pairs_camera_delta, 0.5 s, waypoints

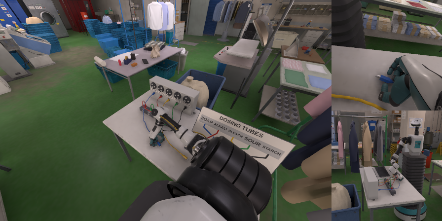R -46 231 757, 26 87 42, -83 43 -36, 14, tips 18 26 107, 17 67 107, 7 44 73, -10 40 65, -22 40 58. Base. Head -49 44. Camera 1515, 0 -72 -70

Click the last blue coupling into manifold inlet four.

position x=+0 y=-3 z=-3 grip=-1 thumb thumb_x=+0 thumb_y=+0 thumb_z=+0 index index_x=+1 index_y=+0 index_z=+0 middle middle_x=+0 middle_y=+0 middle_z=+1 ring ring_x=+0 ring_y=+0 ring_z=+1 little little_x=+1 little_y=-1 little_z=+1 | base forward=+0 left=+0 turn_left=+0.0
